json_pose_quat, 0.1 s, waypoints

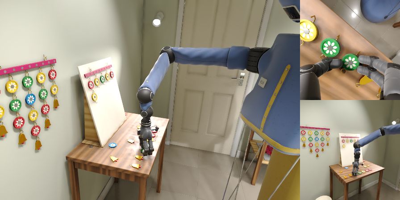R 689 -212 5, 0 1 -100, -28 96 1, 39, tips 0 -31 159, 15 30 160, -15 31 160. Base. Camera 771 805 720, -9 -93 -35, -100 7 6
{"arm": {"position": [0.689, -0.212, 0.005], "rotation": [0.000, -0.141, 0.990, 0.003], "gripper": 0.039, "thumb": [0.000, -0.031, 0.159], "index": [0.015, 0.030, 0.160], "middle": [-0.015, 0.031, 0.160]}, "base": [0.000, 0.000, 0.000]}

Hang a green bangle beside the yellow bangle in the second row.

{"arm": {"position": [0.690, -0.212, 0.007], "rotation": [0.000, -0.142, 0.990, 0.004], "gripper": 0.024, "thumb": [0.000, -0.018, 0.153], "index": [0.015, 0.020, 0.155], "middle": [-0.015, 0.020, 0.155]}, "base": [0.000, 0.001, 0.000]}
